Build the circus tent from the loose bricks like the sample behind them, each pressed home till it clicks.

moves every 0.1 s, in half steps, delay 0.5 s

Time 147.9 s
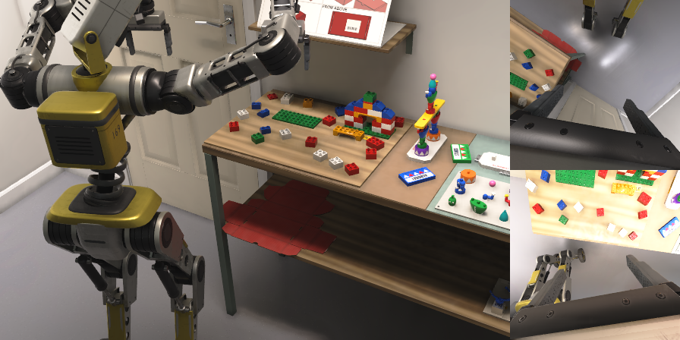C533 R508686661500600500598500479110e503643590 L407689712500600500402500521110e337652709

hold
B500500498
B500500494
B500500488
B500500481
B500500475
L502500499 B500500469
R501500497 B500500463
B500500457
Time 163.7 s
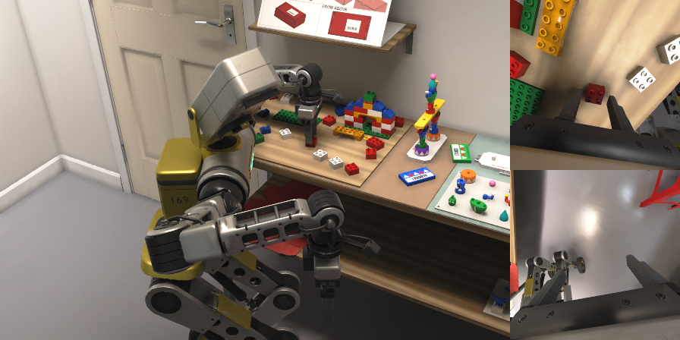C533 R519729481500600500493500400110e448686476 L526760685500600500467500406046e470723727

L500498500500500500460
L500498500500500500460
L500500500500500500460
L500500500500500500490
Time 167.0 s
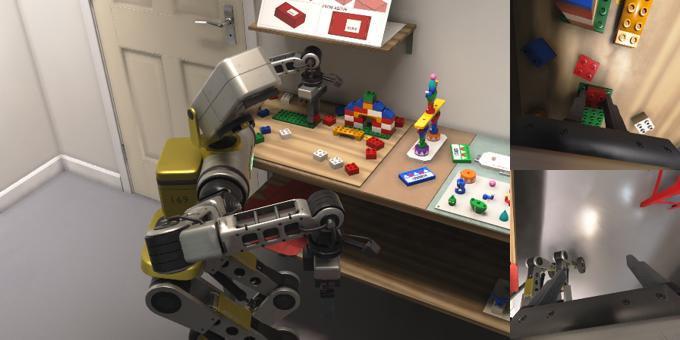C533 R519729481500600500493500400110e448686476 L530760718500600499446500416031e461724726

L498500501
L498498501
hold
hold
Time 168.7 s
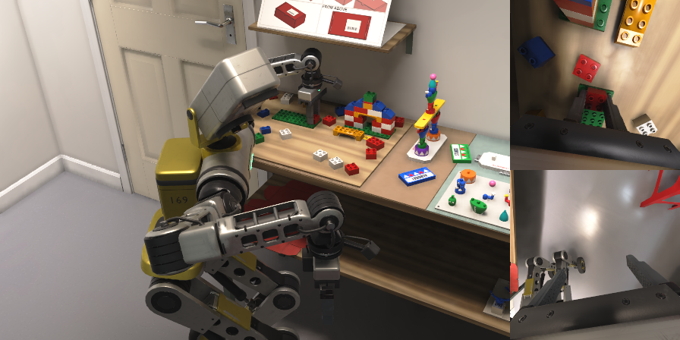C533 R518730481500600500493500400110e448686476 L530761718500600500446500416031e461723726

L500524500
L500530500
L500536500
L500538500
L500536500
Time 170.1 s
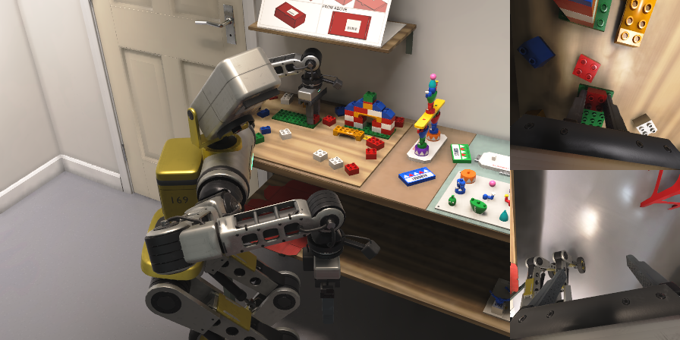C533 R519729481500600500493500400110e448686476 L530761718500600500446500416031e460723726

hold
L500540500
L500526500
L500510500
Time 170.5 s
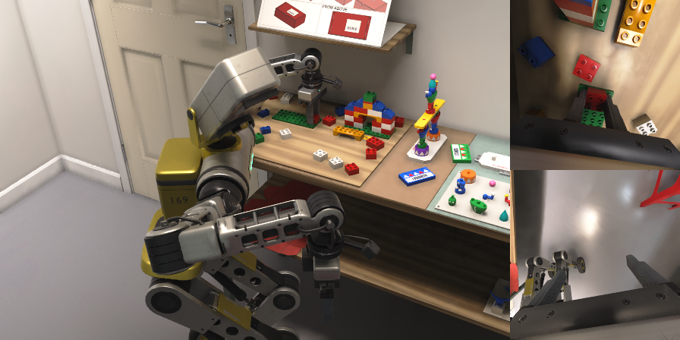C533 R518729481500600500493500400110e448686476 L530761718500600500446500416031e461724726

L500506500
hold
hold
L500498500
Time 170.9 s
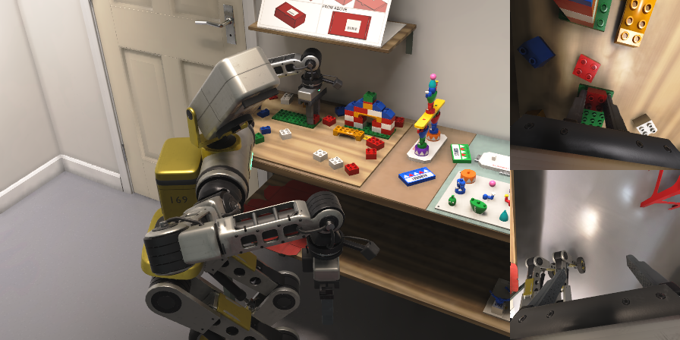C533 R518730481500600500493500400110e448686476 L530761718500600500446500416031e461724726

L500492500
L502492499
hold
L502504499
L500508500
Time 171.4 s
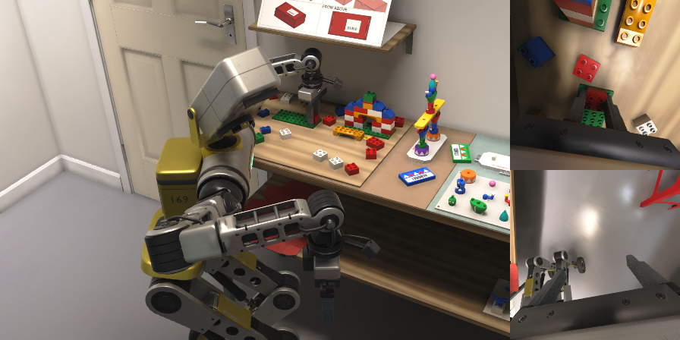C533 R519729481500600500493500400110e448686476 L530761718500600500446500416031e461724726

L497506502
L495506503
L497512499
L501520497
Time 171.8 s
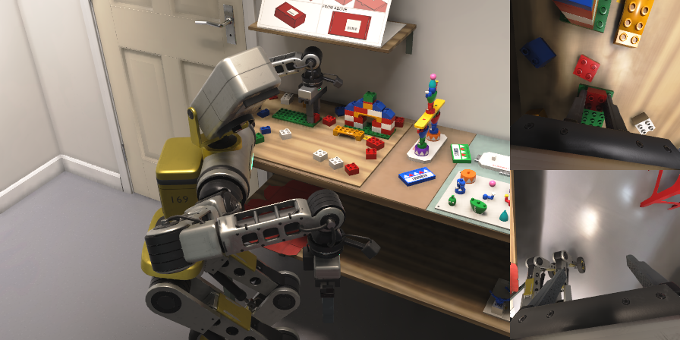C533 R519729481500600500493500400110e448686476 L530760718500600500446500416031e461723726

L501522497
hold
L501514497
L501508497
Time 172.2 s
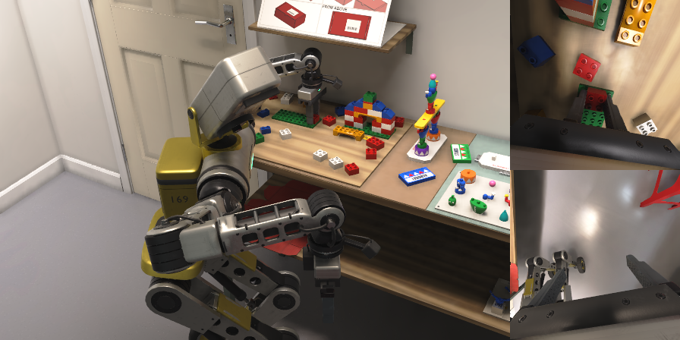C533 R519729481500600500493500400110e448686476 L530761719500600500446500416031e460723726

L501506497
hold
hold
L501514497
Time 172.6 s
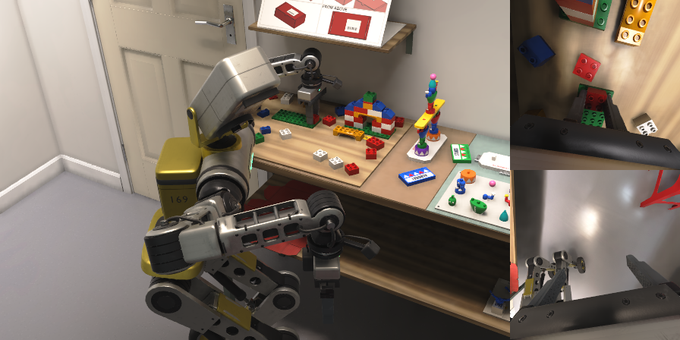C533 R519729481500600500493500400110e448686476 L530761719500600500446500416031e460723726

L501520497
L501526497
L501532497
hold
L501530497
L501520497
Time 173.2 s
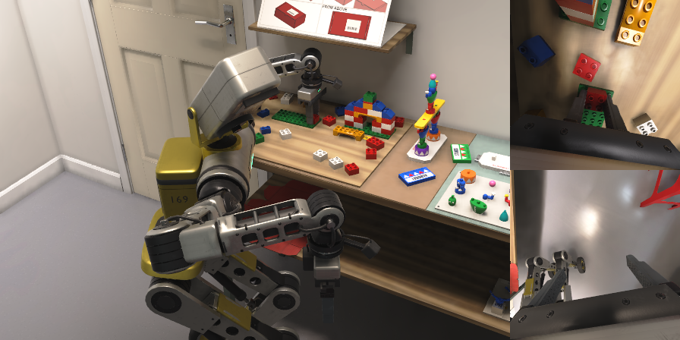C533 R518729481500600500493500400110e448686476 L530761719500600500446500416031e460723726

L501510497
L501506497
hold
hold
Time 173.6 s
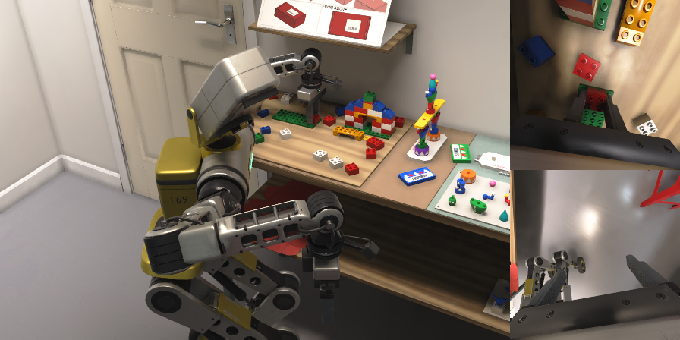C533 R518730481500600500493500400110e448686476 L530761719500600500446500416031e460723726

L501516497e502508499
L501524497e497508499
L501532497
L501536497
L501538497
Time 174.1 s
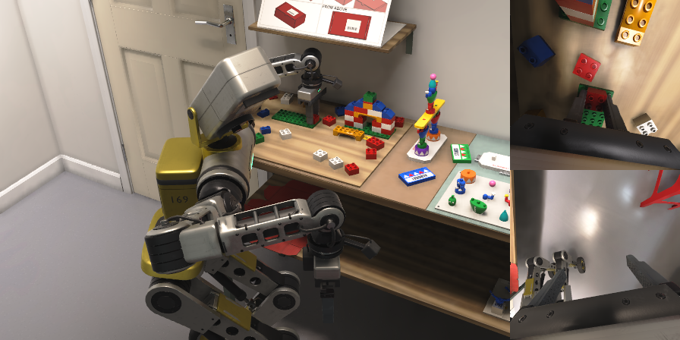C533 R519729481500600500493500400110e448686476 L530761719500600500446500416031e460723726

L501536497
L501522497
L501510497
L501506497
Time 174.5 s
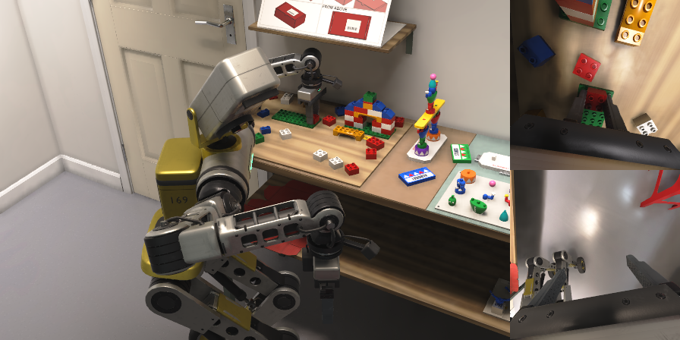C533 R518730481500600500493500400110e448686476 L530761719500600500446500416031e460724726

hold
hold
L501516497
L501526497
L501536497
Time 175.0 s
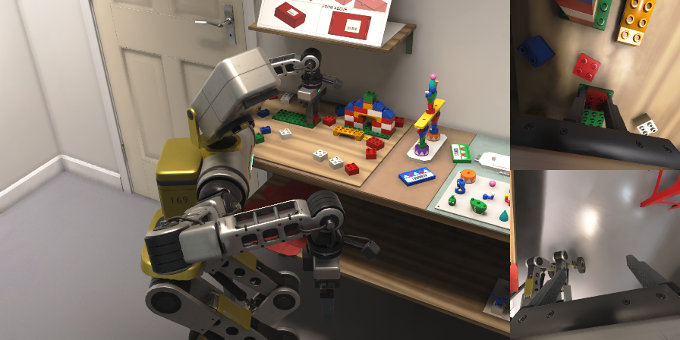C533 R519729481500600500493500400110e448686476 L530761719500600500446500416031e460724726

L501542497
L501544497
L501540497
L501526497
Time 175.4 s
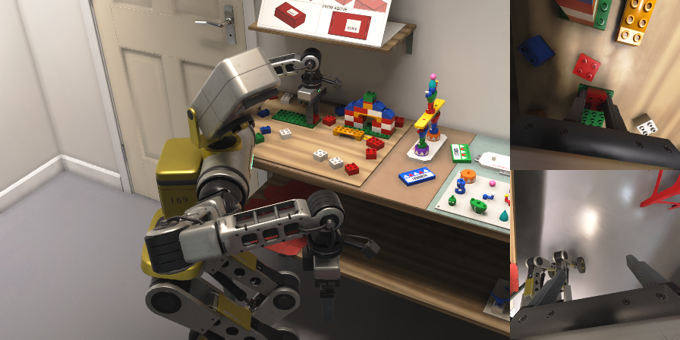C533 R518729481500600500493500400110e448686476 L530761719500600500446500416031e460724726

L501510497
L501508497
hold
hold
L500500500
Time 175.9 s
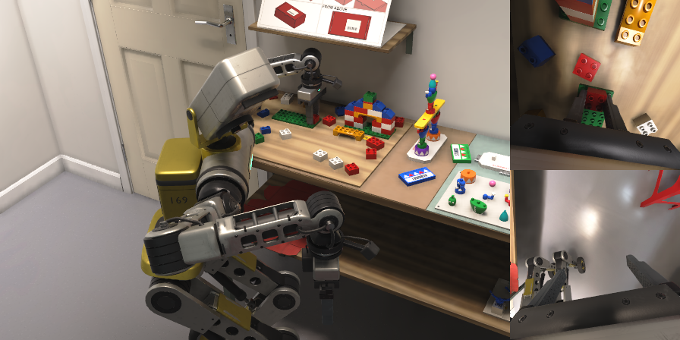C533 R518730481500600500493500400110e448686476 L530761719500600500446500416031e460724726

hold
hold
hold
L500502500500500500510
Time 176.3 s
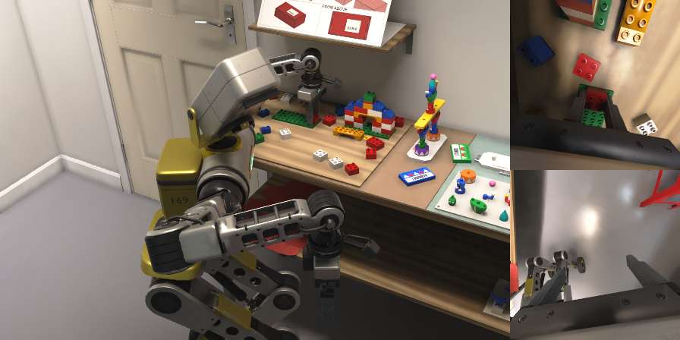C533 R519729481500600500493500400110e448686476 L530761719500600500446500416031e460724726

hold
L501500502
L500478500
L499454498
L499462498
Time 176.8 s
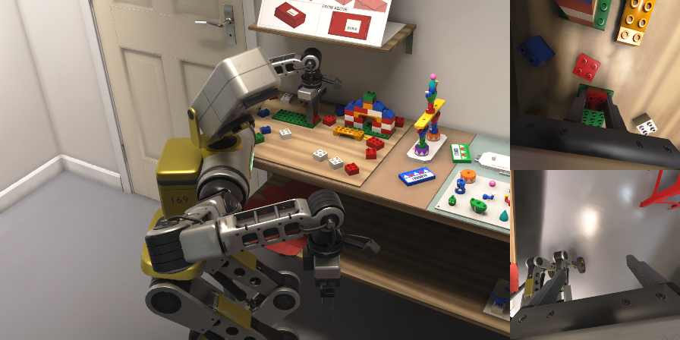C533 R519729481500600500493500400110e448686476 L530761719500600500446500416041e460723726

L498486501
hold
hold
L500500500500500500460
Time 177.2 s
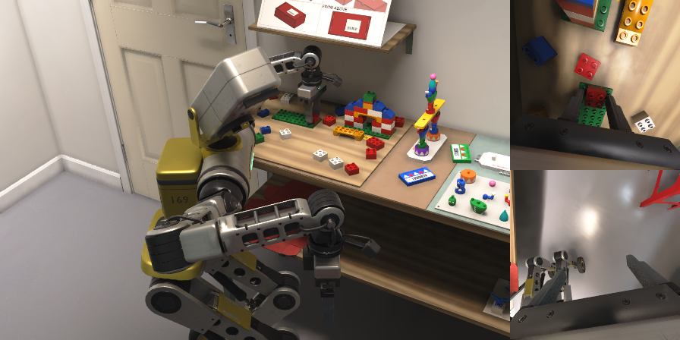C533 R519729481500600500493500400110e448686476 L530756719500600500446500416041e461723726

hold
hold
hold
L500506500
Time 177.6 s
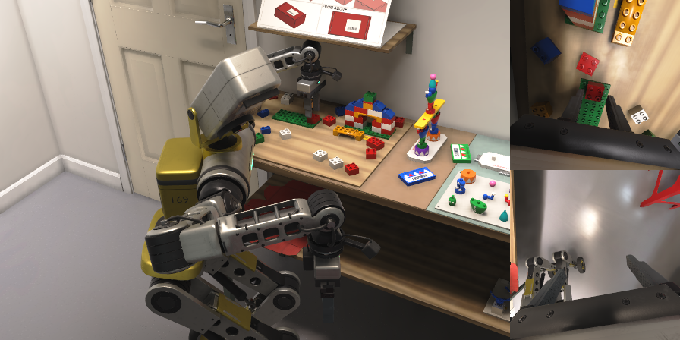C533 R519729481500600500493500400110e448686476 L529754719500600500446500416041e462723727

L500516500
L500524500
L500526500
L500526500
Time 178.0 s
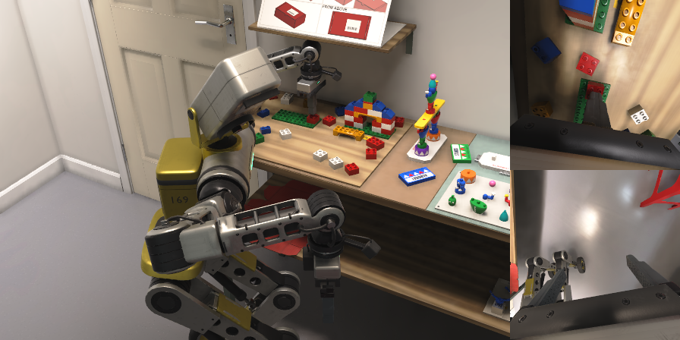C533 R519729481500600500493500400110e448686476 L530754719500600500446500416000e462723727

hold
L500520500
L500504500
L500492500
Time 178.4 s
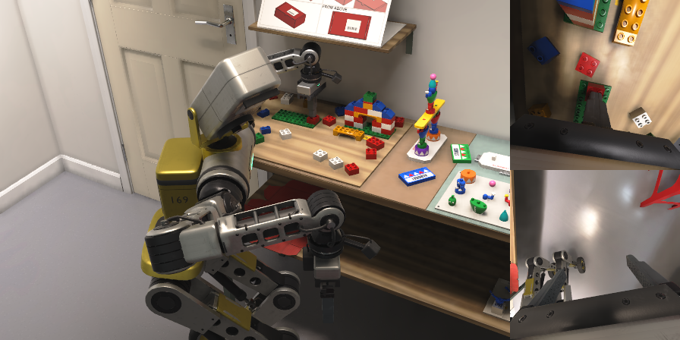C533 R518729481500600500493500400110e448686476 L530757719500600500446500416000e461723726

L500490500
hold
L500498500
hold
